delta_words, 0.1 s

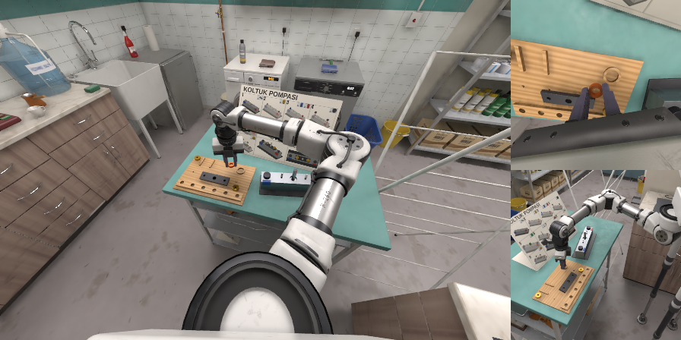R -100 509 484, 0 100 1, 99 0 11, 24. Camera 1456, 0 75 66, 100 0 0

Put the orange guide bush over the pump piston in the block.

R right 50 up 27 near 14 tipaway 0 close 24
